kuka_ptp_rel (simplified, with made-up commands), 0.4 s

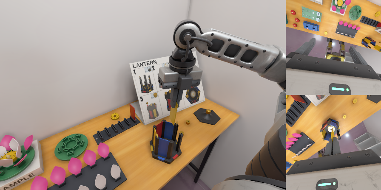R joints 91 87 -73 124 -80 104 -113, 315 -359 218, 1 0 -100, -47 -88 0, 2. L joints 153 22 -123 74 -36 104 -137, 400 140 470, 0 0 -100, 0 -100 0, 110. Torso joints 371. Base. Camera 109 -56 483, 65 -52 -55, -63 -78 0

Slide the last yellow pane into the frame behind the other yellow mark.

R: PTP_REL {A1 -1.88, A2 7.02, A3 -0.83, A4 4.31, A5 -0.86, A6 -3.15, A7 -0.11}
R: GRIP(0.0)
